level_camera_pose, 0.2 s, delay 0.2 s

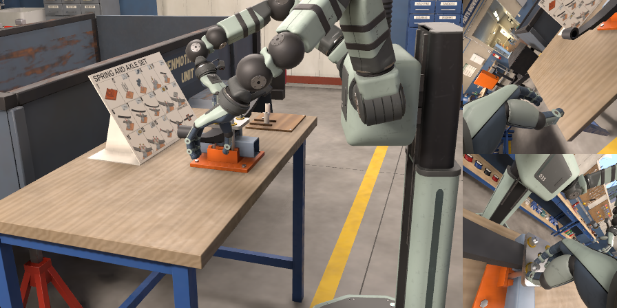R -43 448 1618, 2 100 -3, 57 -4 -82, 8, tips 13 25 105, 13 54 106, 6 36 62, -8 34 55. L -50 390 1096, 0 100 1, 94 0 -34, 40, tips 37 -22 103, 17 -75 105, 6 -75 107, -11 -74 102. Base. Camera 1388, -1 34 94, 100 3 0
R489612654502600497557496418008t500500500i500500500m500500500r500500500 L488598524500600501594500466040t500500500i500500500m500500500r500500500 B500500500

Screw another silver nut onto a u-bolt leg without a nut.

R489612654500600497486497401000t502518493i503480492m500500496r500500497 L488597524500600500594500466040i500501500m500501500r500499500
